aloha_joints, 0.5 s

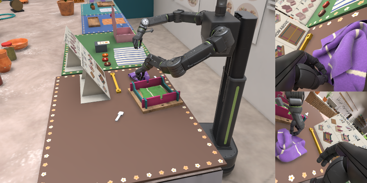R joints 78 60 -85 80 120 -51 -53, 582 -275 171, 7 12 -99, 50 85 14, 34, tips 12 16 104, 20 63 105, 5 63 105, -8 33 56, -18 33 50. L joints 62 20 -88 85 33 -57 57, 556 -15 22, -1 1 -100, -93 37 1, 0, tips 16 -39 103, 20 -51 104, 5 -39 105, -8 -34 49, -18 -33 44. Torso joints 739. Base. Camera 493 1516 851, 5 -85 -52, -100 -4 -2
[1.074, 0.342, -1.535, 1.482, 0.579, -0.991, 0.991, 0.00, 0.016, -0.039, 0.103, 0.020, -0.051, 0.104, 0.005, -0.039, 0.105, -0.008, -0.034, 0.049, -0.018, -0.033, 0.044, 1.367, 1.039, -1.489, 1.403, 2.088, -0.891, -0.926, 0.42, 0.012, 0.016, 0.104, 0.020, 0.063, 0.105, 0.005, 0.063, 0.105, -0.008, 0.033, 0.056, -0.018, 0.033, 0.050, 0.739, 0.000, 0.000, 0.000]

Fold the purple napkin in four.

[1.145, 0.432, -1.485, 1.679, 0.645, -1.118, 0.989, 0.00, 0.015, -0.058, 0.094, 0.019, -0.043, 0.101, 0.004, -0.029, 0.099, -0.009, -0.035, 0.047, -0.018, -0.034, 0.044, 1.367, 1.039, -1.489, 1.403, 2.088, -0.891, -0.927, 0.42, 0.013, 0.016, 0.104, 0.020, 0.063, 0.105, 0.005, 0.063, 0.105, -0.008, 0.033, 0.056, -0.018, 0.033, 0.050, 0.740, 0.000, 0.000, 0.000]
